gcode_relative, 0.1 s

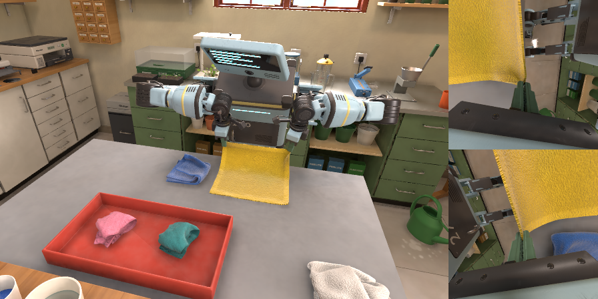R 327 -91 902, -31 0 -95, 95 0 -31, 3. L 320 189 914, -30 -8 -95, -93 25 27, 2. Base. Camera 1348 124 1476, -85 -18 -50, -22 98 2

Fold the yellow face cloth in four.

T1 G91 G1 X8.1 Y0.3 Z5.5 A0.1 B-0.4 C0.0 S2.3
T2 G91 G1 X9.5 Y-0.1 Z5.4 A0.3 B-0.4 C0.4 S0.9
